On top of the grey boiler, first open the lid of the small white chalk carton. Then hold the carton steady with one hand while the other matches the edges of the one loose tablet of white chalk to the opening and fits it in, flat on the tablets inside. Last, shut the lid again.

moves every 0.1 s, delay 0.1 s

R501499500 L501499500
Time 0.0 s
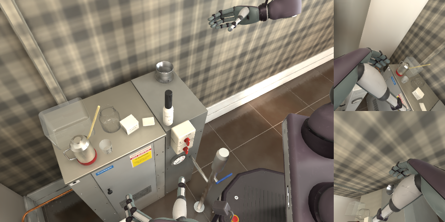C553 R549630451415525455462528588114t515476637i521609641m504609641r487610636l472611618e658559400 L492643294470546584594496535114t515524637i521391641m504391641r487390636l472389618e601562248

Lm500502500
Li498500500m500520499r500512501l500503502
Li496500500m500552482r501549491l498528508
Li495500500m502565459r502571464l501567494
Li496500500m503548445r504558438l505575459
Lr502527452l506544439
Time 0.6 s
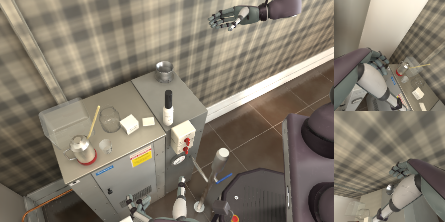C553 R549630451415526455462528588114t515476637i521609641m504609641r487610636l472611618e658559400 L492643294471546584594496535092t515525637i517391641m504444621r489442624l471425626e601562248

Lr501505473l504511455
Lm500501494r500500491l501497482
Ll501499495
Rm500498500 Ll501499498
Ri498500500m500476498r500488501l500497502
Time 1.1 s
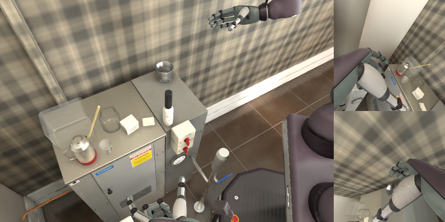C553 R549630451415526455462528588114t515476637i521609641m504609641r487610636l472611618e658559400 L492643294471546584594496535082t515525637i515391641m507465580r491468571l477469564e601562248

Ri496500500m501443479r501451491l498472508
Ri495500500m502434452r502429464l501433494
Ri496500500m502457447r504442438l505425459
Rm502484464r502473452l506456439
Rl504489455
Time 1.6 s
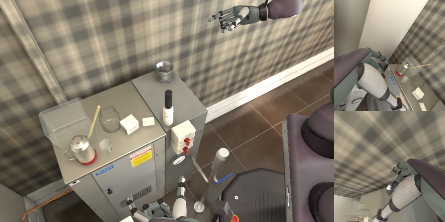C553 R549630451415526455462528588084t515475637i516609641m506538595r490537598l473541610e658559400 L492643294471546584594496535082t515525637i515391641m507465580r491468571l478468563e601562248

Rm500499495r501499492l501503482
Rr500501494l501501495
Rr500501495l501501498 L501500500
L499505502500500498500
L497513507500499495500
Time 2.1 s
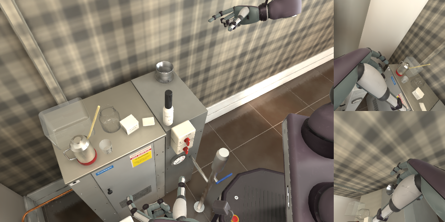C553 R549630451415526455462528588082t515475637i515609641m506535580r491532571l478531563e658559400 L492643294471546584594496535082t515525637i515391641m507465580r491468571l478468563e601562248

L494523513499499491500
L492532520498498487500
L489541526496497484500
L486547530495494483500
L484552535493492484500
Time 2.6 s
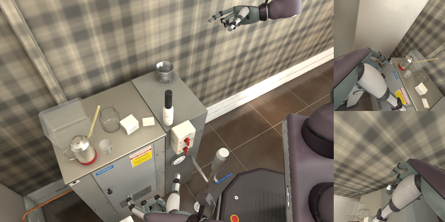C553 R549630451415526455462528588082t515475637i515609641m506535580r491532570l478532563e658559400 L489654300476551583592484537082t515525637i515391641m507465580r491468571l478468563e592564249

L482553539491490487500
L480552543489489490500e453516543
L478547547489488494500e455518552
L476539552490488500500e459519560
L475531557491487506500e464521563
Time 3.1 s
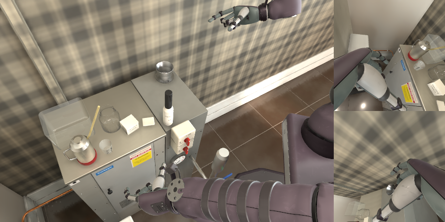C553 R549630451415526455462528588082t515475637i515609641m506535580r491532570l478532563e658559400 L481676316477564573582472550081t515525637i515391641m507465580r491468571l478468563e573570262

L477522562494488511500e470523566
L480513566497490515500e477523567
L485506568500493518500e484523565
L490499567503495519500e490523562
L495495564505497518500e495521556
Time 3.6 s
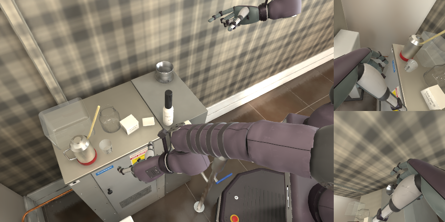C553 R549630451415526455462528588082t515475637i515609641m506535580r491532570l478532563e658558400 L470686340458565563576487564081t515525637i515391641m507465580r491468571l478468563e561579288

L499492557506499516500e499519548
L503493547506500514500e501516538
R501499498 L504494535506501510500e502512528
L504496521504500507500
L502496510
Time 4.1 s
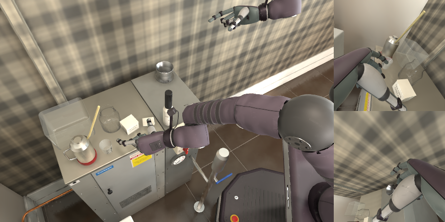C553 R549630451415526455462528588082t515475637i515609641m506535580r491532570l478532563e658559400 L468683363445550566576499565081t515525637i515391641m507465580r491468571l478468563e560586306

hold
hold
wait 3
L501499498
L501499497
hold
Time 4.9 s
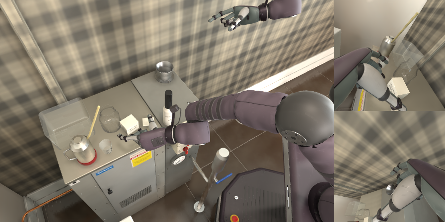C553 R549630451415526455462528588082t515475637i515609641m506535580r491532570l478532563e658559400 L468682366443547567576500565081t515525637i515391641m507465580r491468571l478468563e560587309

hold
hold
R496502495502497500500t500502501i500498500 Lt500498501i500502500
R491506491504493500500t500511502i500488500 Lt500489502i500512500
R483512486507488500500i500488500 L501499499i500512500
R478515482509484500500t500513501i500488500 Lt500487501i500512500
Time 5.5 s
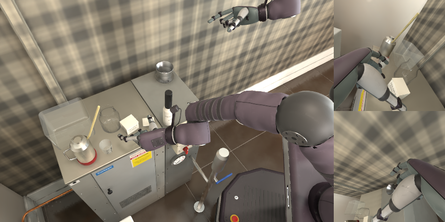C553 R548631450416526453459527587076t515479639i515605641m506535580r491532570l478532563e657559401 L469682366443547567576500565075t515521639i515395641m507465580r491468571l478468563e560587309

R474518478510481499500t500514500i500488500 Lt500488500i500512500
R472520476510479499500t500512498i500488498 Lt500491501i500508500m500500499r500500499l500500499
R471521475511478499500t500511492i500488493 Lt500497500i500503500m500500501
R470521475511478500500t500510488i500489489 Lt500492501i500508500m500500499
R470520475512479500500t500510499i500493501m500500499r500500499l500500499 Lt501481500i501520498m500500497r500499497l500499497
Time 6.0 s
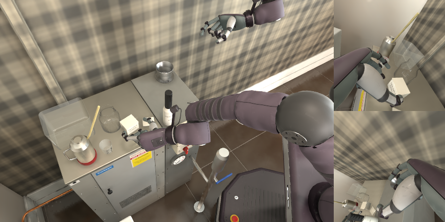C553 R538639441431535436437516576044t515501637i515583638m506535580r491532570l478532563e646562410 L469682366443547567576500565051t515504640i515411641m507465579r491468570l478468562e560587309

R470520475511479500500t500501500i500497494m500499500r500499500 Lt500496500i500505500m500499500r501500500l500500501
R469520474511479499500t500501497i500499498r500500501 Lt500507499i500493500m500500502
R469521474511478499500t500510492i501491495m500500498r500500498l500500499 Lt499512499
R469521474512479499500t501520493i502483497m500500496r500500496l500500497 Li500494500r500500501
R469520474512479500500t500499500i500500499m500500501r501500500l500500501
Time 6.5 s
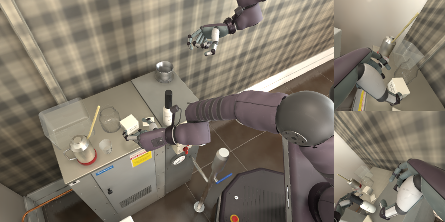C553 R527649430453546425417506555029t515511629i515574630m506535579r491532570l478532562e633568419 L469682366443547567576500565046t515501640i515415640m507465580r492468570l478468563e560587309

R470520473512479500500t500499503i500499498m500500499r500501499l500500499
R469520473511479500500t499488502i499509498m500500503r500500503l500500502
R469520472511479499500t500501500i500497496m500500499r500500499l500500499
R469520472511479499500t500493497i499507500m500500502r500500502l500500502
R469520472512478499500i499506501r500500501
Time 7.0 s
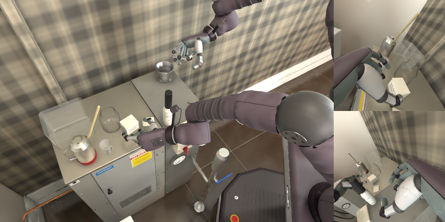C553 R515659419477559422404499527025t515512629i516570626m506535579r491532569l478532561e617575422 L469682366443547567576500565049t515503639i515413640m507465580r492468570l478468563e560587309

R469520472512479500500
R470521472512479500500i500502500
R470521471512479500500
R470521471512479499500
R470521471512479499500
